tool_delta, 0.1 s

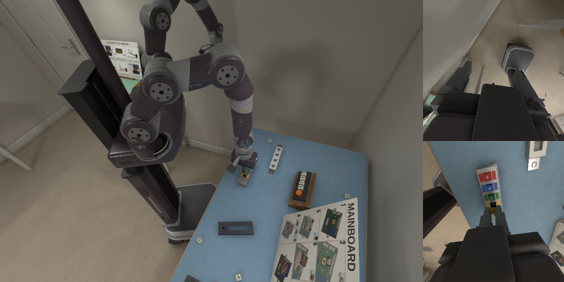R 43 746 477, 1 100 0, 90 -1 -44, 13. L -33 598 1072, 0 100 0, 5 0 -100, 94. Base. Camera 805, -10 74 66, 99 13 0

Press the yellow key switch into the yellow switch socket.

R501499508500500500487 L500500500500500500500 B500500500
